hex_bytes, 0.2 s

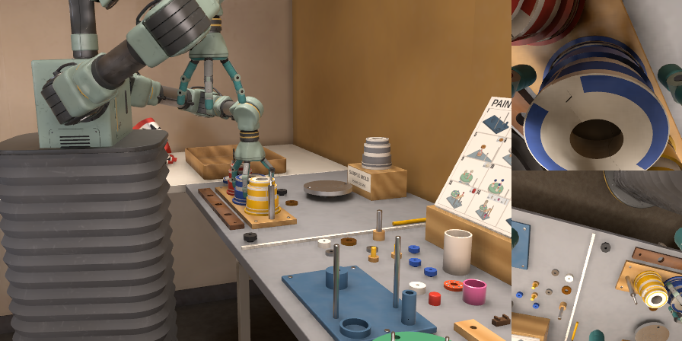R -104 103 1244, 0 100 0, -4 0 100, 142, tips 0 -82 147, 71 41 147, -71 41 147. L -24 412 1662, 1 100 3, 95 -1 30, 118, tips 0 67 147, 58 -33 147, -58 -33 147. Base. Camera 473, 0 21 98, 100 2 0

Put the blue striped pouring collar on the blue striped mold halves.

8008008008008008000008008008008008008008008008008058056C880D7F07FE295800800800800800800800800800800800800
